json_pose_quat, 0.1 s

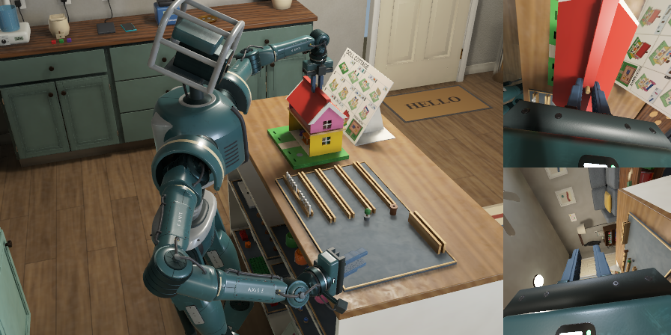R 489 -287 275, 74 68 -1, -1 0 -100, 24. L 318 723 257, -1 4 -100, 89 45 1, 17. Base. Camera 415 -1360 1213, -15 83 -54, 99 16 -2
{"right": {"position": [0.489, -0.287, 0.275], "rotation": [0.645, -0.649, 0.288, -0.282], "gripper": 0.024}, "left": {"position": [0.318, 0.723, 0.257], "rotation": [0.018, -0.523, -0.852, -0.015], "gripper": 0.017}, "base": [0.000, 0.000, 0.000]}

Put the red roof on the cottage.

{"left": {"position": [0.318, 0.723, 0.255], "rotation": [0.016, -0.520, -0.854, -0.011], "gripper": 0.028}}
